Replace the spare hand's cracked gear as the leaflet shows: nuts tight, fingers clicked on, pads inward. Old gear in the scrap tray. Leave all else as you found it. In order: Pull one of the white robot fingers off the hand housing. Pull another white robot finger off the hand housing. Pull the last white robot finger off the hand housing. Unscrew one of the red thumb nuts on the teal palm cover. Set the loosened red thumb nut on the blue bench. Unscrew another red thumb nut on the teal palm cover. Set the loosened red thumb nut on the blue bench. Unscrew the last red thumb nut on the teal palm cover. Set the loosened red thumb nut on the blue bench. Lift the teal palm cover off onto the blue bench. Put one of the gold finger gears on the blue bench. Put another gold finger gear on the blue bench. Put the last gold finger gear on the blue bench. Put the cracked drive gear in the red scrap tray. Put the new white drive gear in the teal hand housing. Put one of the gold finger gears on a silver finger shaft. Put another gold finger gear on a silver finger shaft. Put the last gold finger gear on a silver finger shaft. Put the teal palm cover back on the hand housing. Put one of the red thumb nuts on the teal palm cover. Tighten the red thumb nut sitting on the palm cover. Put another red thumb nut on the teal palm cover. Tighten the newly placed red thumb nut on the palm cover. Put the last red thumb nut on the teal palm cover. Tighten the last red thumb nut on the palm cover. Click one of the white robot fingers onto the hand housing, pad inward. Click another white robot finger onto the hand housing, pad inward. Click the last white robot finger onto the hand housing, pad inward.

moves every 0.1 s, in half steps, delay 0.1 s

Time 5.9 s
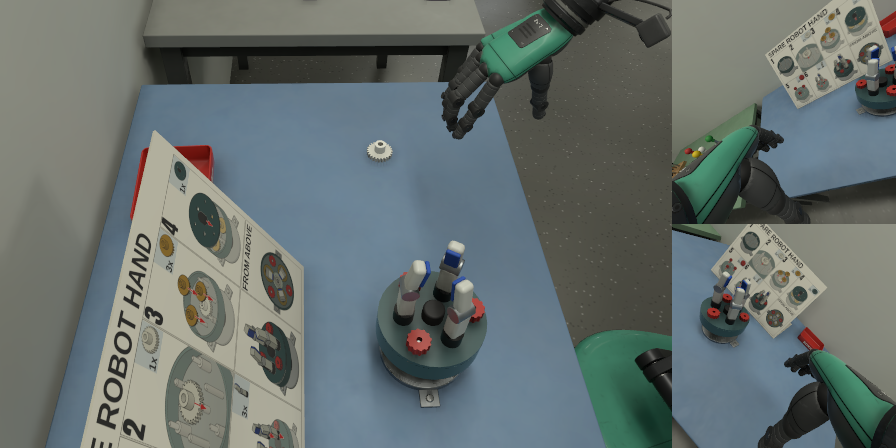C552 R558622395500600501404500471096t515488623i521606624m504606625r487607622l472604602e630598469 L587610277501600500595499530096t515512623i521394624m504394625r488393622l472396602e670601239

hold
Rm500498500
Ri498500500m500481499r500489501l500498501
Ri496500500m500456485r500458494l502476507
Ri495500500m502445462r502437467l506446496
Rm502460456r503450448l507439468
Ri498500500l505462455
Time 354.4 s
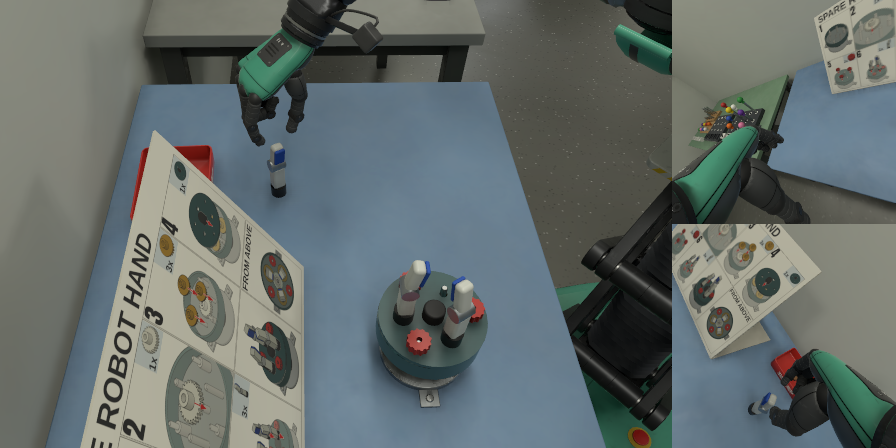C552 R485635402500600502415501447020t514522624i515571626m506543574r490540566l479539559e562592479 L589610271501600500575499567096t515512623i521394624m504394625r488393622l472396602e681601270

hold
hold
R502506501500502500500
R502514501
R502520501500502500500
R502524501
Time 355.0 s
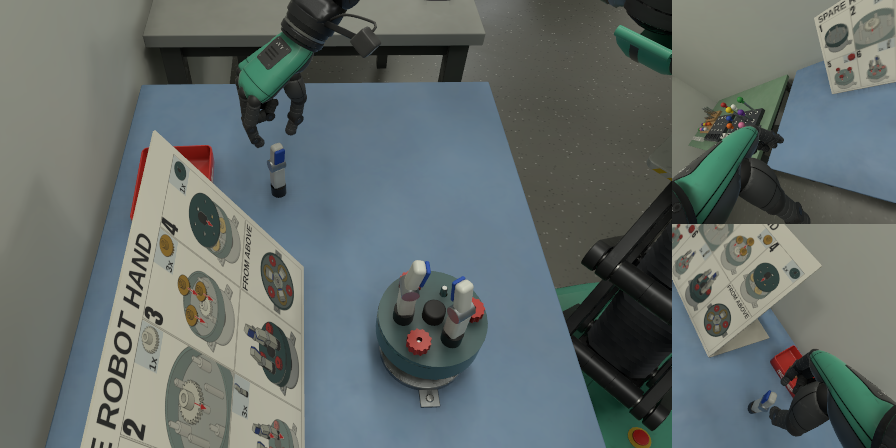C552 R484637403500600502414501449020t514522624i515571626m506543574r490540566l479539559e562593479 L589610271501600500575499567096t515512623i521394624m504394625r488393622l472396602e681601270

R502524501
R501526503
R499526502
R500524500t500503500i500496500
R501516498t500505500i500494500
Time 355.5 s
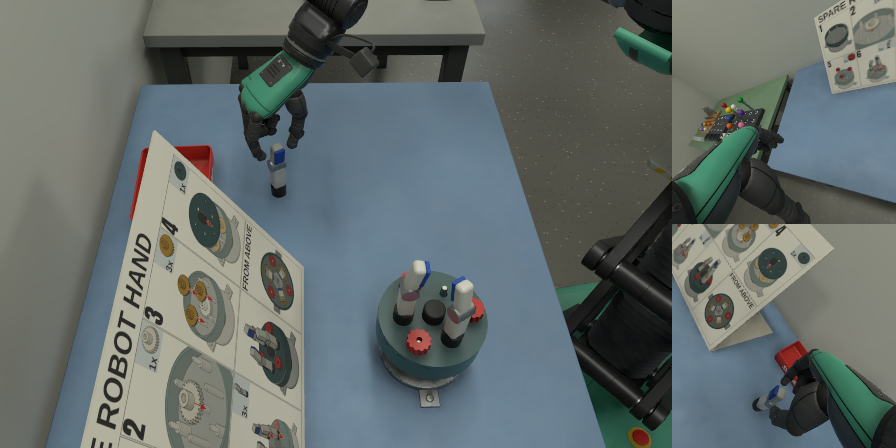C552 R484644403500600502414501449020t514522624i515571626m506543574r490540566l479539559e562593479 L589610271501600500575499567096t515512623i521394624m504394625r488393622l472396602e681601270

Rt500505500i500493500
Rt500505500i500493500
Rt501504500i501493500
R500498500499498502500t500504500i501493500
Rt500504500i501493500
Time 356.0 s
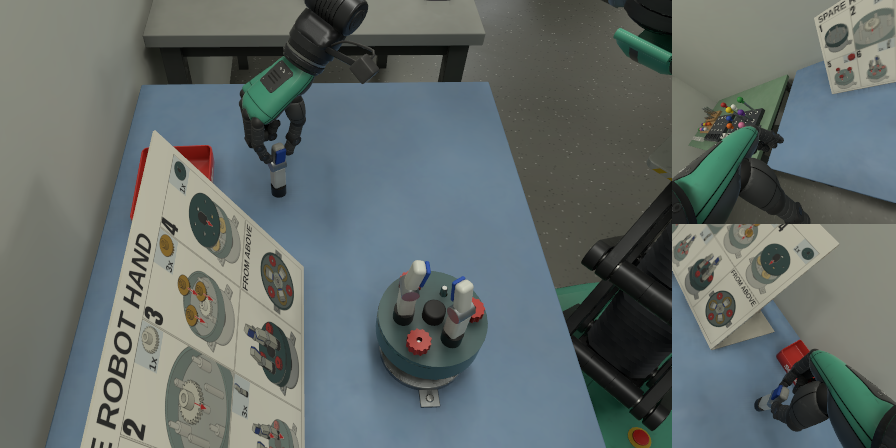C552 R484646403500600502414501449008t515529624i516561626m506544574r490540566l479539559e562593479 L589610271501600500575499567096t515512623i521394624m504394625r488393622l472396602e681601270

Rt500506498i501492497
Rt502521493i504479491m500500497r500500498l500500498
Rt504534485i506468482r500500497
Rt505537482i506466480m500500497l501500497
Rt506537482i505465480m500500497r500500497
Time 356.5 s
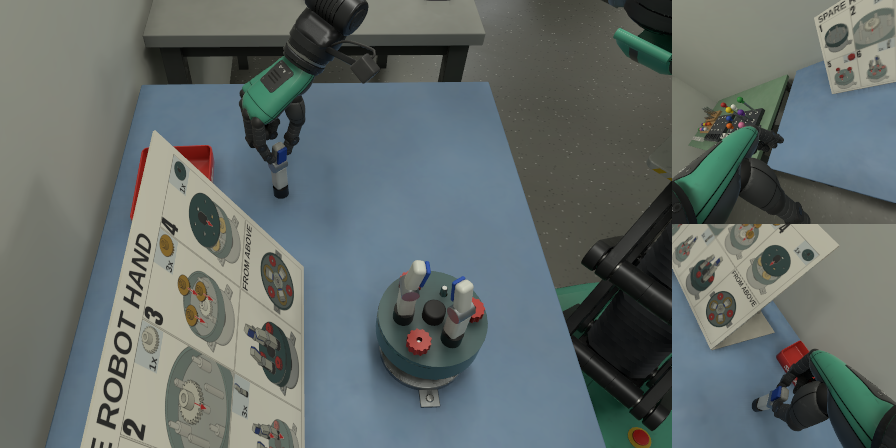C552 R484646403500600501414500448005t514531624i518558626m506544572r490540564l479539558e562593479 L589610271501600500575499567096t515512623i521394624m504394625r488393622l472396602e681601270

R502490501m500500497r500500497l501501498
R503480499t508536483m500500497l500500498
R513460487500508500500m500500497r500500497l500500498
R528444468501516498500
R548438447501528498500t508536483m500500497r500501497l500501498
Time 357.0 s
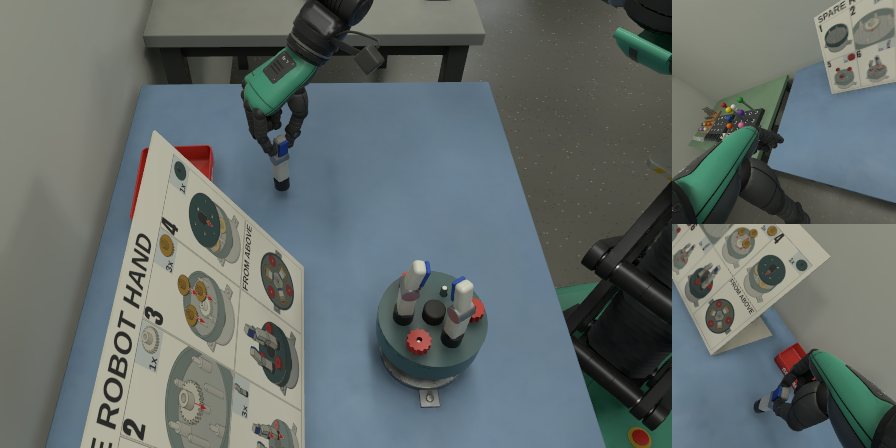C552 R486640401500600501412500452004t513532624i516558626m506544567r490540560l479540554e562593479 L589610271501600500575499567096t515512623i521394624m504394625r488393622l472396602e681601270

R564444431503538499500
R572454422503542499500m500500497r500501498l500501498
R574460418503544499500
R573462415503544499500e444474423
R573462415503544499500t509536482m500501499r500501499l500501499e444464406
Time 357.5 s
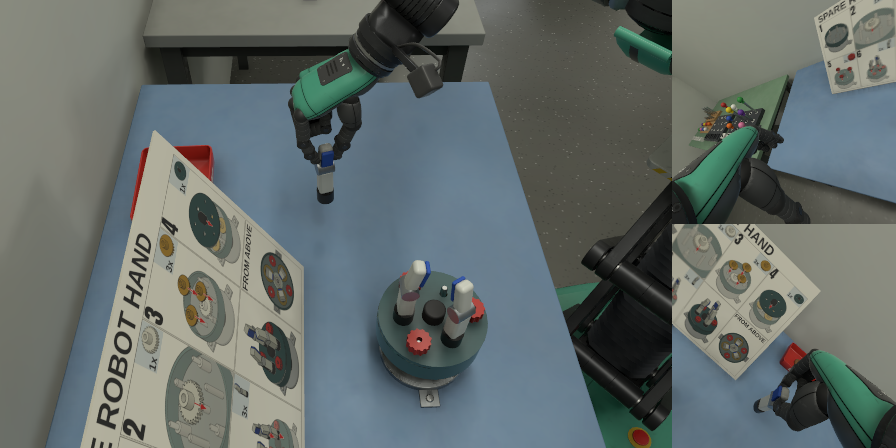C552 R504626382499600502401499486004t513532624i516558626m506544563r490541557l478541552e554590470 L589610271501600500575499567096t515512623i521394624m504394625r488393622l472396602e681601270

R575462416503544499500e449462393
R577464417503544499500e457462380
R576464415501544498500e469454375
R576466415502544497500e487438372 Le500504500
R576474419502544497500e505428373
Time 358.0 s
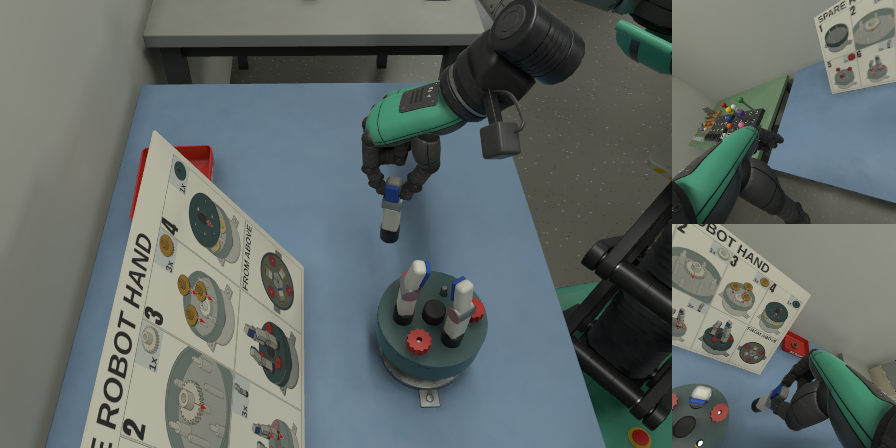C552 R523616359499600502404499527004t518532624i516558626m506545563r490542556l478542551e542579441 L589610271501600500575499567096t515512623i521394624m504394625r488393622l472396602e681600270

R571482423501542498500t503535483r499501499e521428382
R552504443501530498500e523448414
R532522465501518498500e517472447
R513518487500508500500
hold
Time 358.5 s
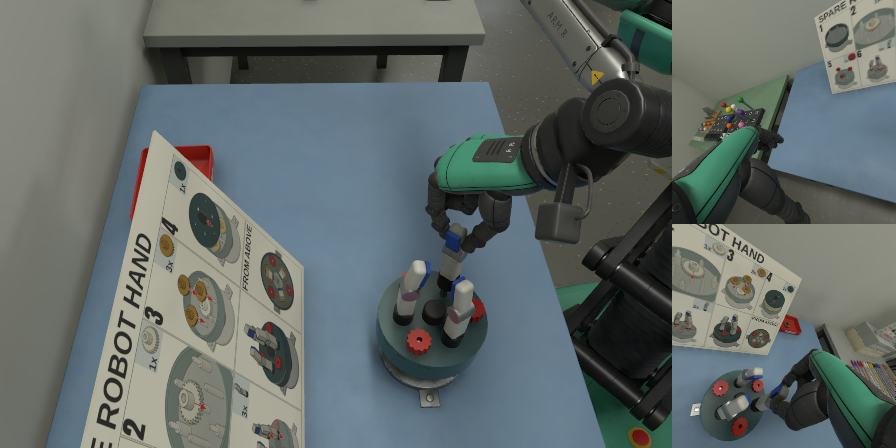C552 R537617344500600503415499553004t519532624i516558626m506545563r490543556l478542551e545564415 L589610271501600500575499567096t515512623i521394624m504394625r488393622l472396602e680601270

Rt501535483
R502498501
hold
hold
R500500500500494500500e501494505
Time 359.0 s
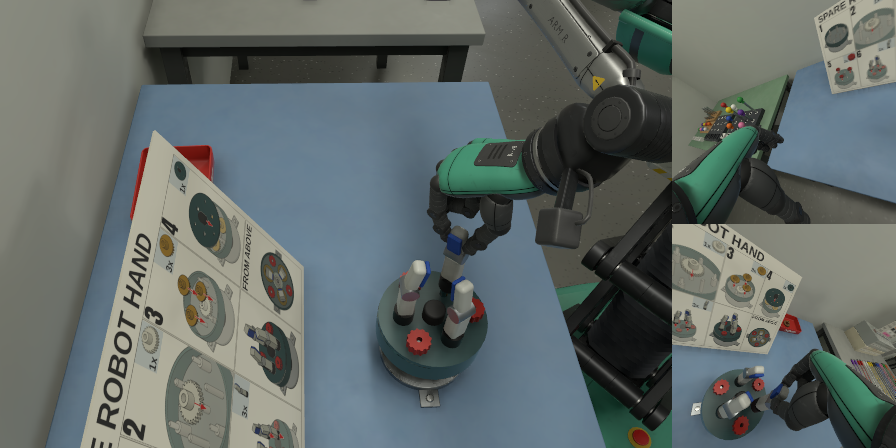C552 R537617344500600503415498553004t518532624i516558626m506545563r490543556l478542551e545564414 L589610271501600500575499567096t515512623i521394624m504394625r488393622l472396602e680601270

R500502500502488501500e504488505
R502500501502486501500
R502500501502486501500e507484504
R500502500502486501500t501535483i508464479
R501500498501486503500e506486506
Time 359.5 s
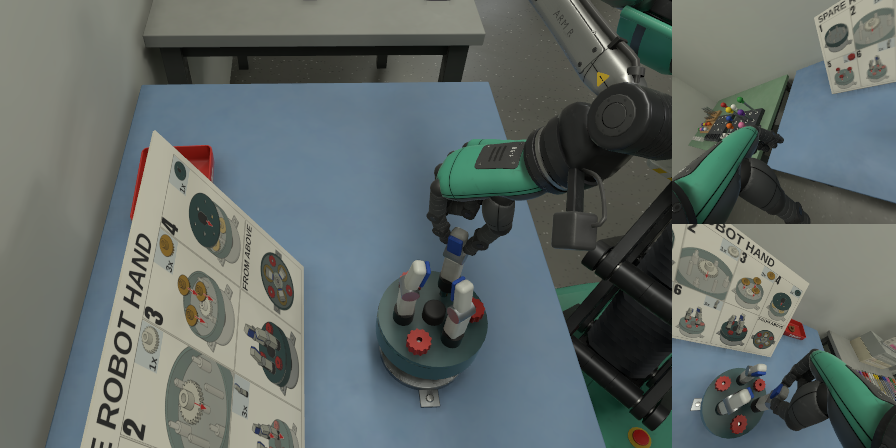C552 R537618344499600505410497543004t518532624i516558626m506545563r490543556l478542551e546562415 L589610271501600500575499567096t515512623i521394624m504394625r488393622l472396602e681601270

R502500501501486503500e507484509
R502502501502486501500
R502512501502492501500e502496501
R500522500e501498498
R500524500t501535484e498506496
